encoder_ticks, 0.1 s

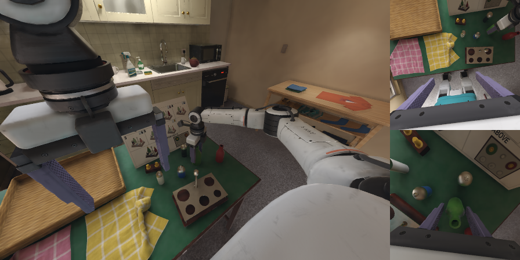R joints 73 48 -87 75 82 -78 1, 532 -340 58, 0 0 -100, 45 -89 0, 68. L joints 117 8 -82 98 118 -97 93, 325 -32 377, 0 0 -100, 0 -100 0, 128. Torso joints 381. Base. Head -35 37. Camera 141 -50 604, 65 -46 -60, -58 -81 0
2882,2595,1055,2901,2977,1166,2055,68,3381,2141,1113,3159,3395,943,3109,128,381,0,0,2048,1645,2471

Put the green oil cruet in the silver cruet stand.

2881,2595,1055,2903,2976,1167,2056,60,3381,2141,1113,3159,3395,943,3109,128,381,0,0,2048,1645,2471
